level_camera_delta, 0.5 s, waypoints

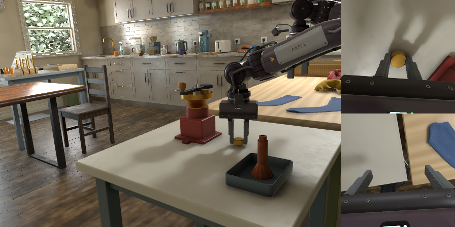R 434 130 1010, 0 100 0, 70 0 72, 110. L 194 307 854, 0 100 0, -95 0 31, 31. Base. Camera 1127, -1 24 97, 100 6 0

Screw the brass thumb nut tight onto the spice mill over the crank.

R500500500500500500500 L469362528499454500490 B500500500
